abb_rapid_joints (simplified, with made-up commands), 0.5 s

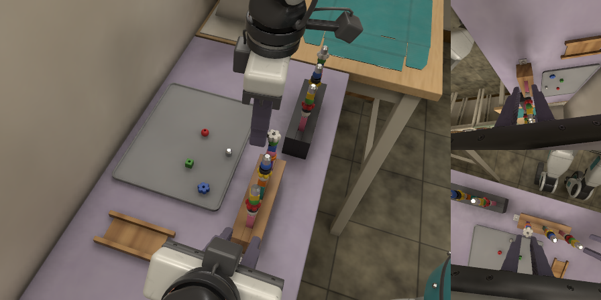R joints 119 55 -111 116 -74 86 -126, 398 -244 145, 0 0 -100, -6 100 0, 21. L joints 108 29 -117 112 -56 27 145, 383 -72 111, -5 -70 -71, 100 -7 -1, 28. Torso joints 306. Base. Camera 355 151 605, 14 -59 -79, -96 -27 3
T_ROB_R: MoveAbsJ [119.2,55.4,-110.9,116.1,-73.8,86.4,-126.1], v10, fine, tool0;
T_ROB_R: g_MoveTo 20.6;
T_ROB_L: MoveAbsJ [107.6,29.3,-117.0,112.4,-56.0,26.6,145.2], v10, fine, tool0;
T_ROB_L: g_MoveTo 27.8;
Set_torso [306.0];
Set_base [0.0,0.0,0.0];

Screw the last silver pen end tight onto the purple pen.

T_ROB_R: MoveAbsJ [110.4,54.5,-117.1,105.5,-81.3,77.2,-129.4], v300, fine, tool0;
T_ROB_L: MoveAbsJ [107.8,29.5,-116.8,112.5,-55.8,26.8,145.2], v10, fine, tool0;
Set_torso [303.8];
Set_base [-0.1,0.0,0.0];
